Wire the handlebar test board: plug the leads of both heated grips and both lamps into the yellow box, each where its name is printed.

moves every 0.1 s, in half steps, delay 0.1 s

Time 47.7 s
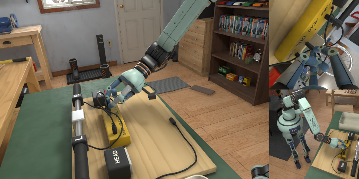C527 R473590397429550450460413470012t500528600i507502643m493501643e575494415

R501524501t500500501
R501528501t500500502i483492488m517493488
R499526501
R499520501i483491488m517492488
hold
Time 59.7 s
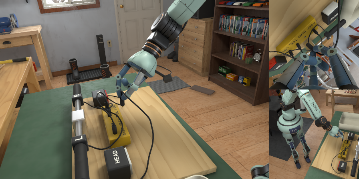C527 R486576386441569458450428451014t500529602i508500644m491501644e587475406

R496548499486506505500
R496540499
R486526497
R476512493
R473504490
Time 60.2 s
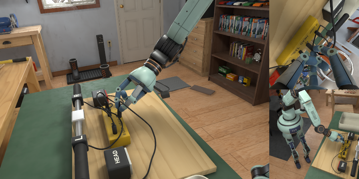C527 R483587386434558453452419467014t500528603i508500644m491501644e580484408

R476502493
R480500494
R487498496
R494500497
hold
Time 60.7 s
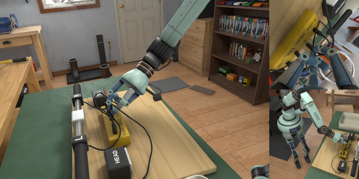C527 R477587384434559453452419467014t500529602i508500644m491501644e578487407

hold
hold
R497502500499500490500
R494504500495500480500
R497506500496500484500
R499508501
